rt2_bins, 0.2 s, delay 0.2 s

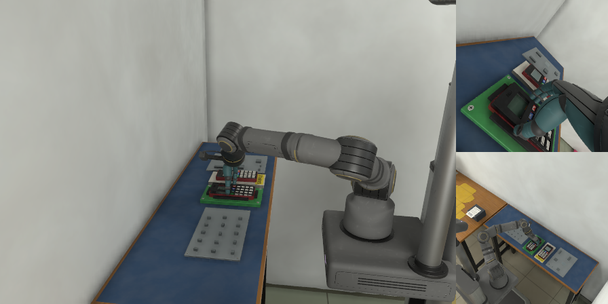R 462 -18 36, 5 3 -100, 1 -100 -3, 55, tips 13 5 104, 18 72 105, 3 72 105. Base. Camera 277 1026 538, 17 -92 -35, -98 -18 0

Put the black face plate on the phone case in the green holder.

0 128 128 128 128 128 128 128 128 128 128 128 128 128 128 128 128 128 128 128
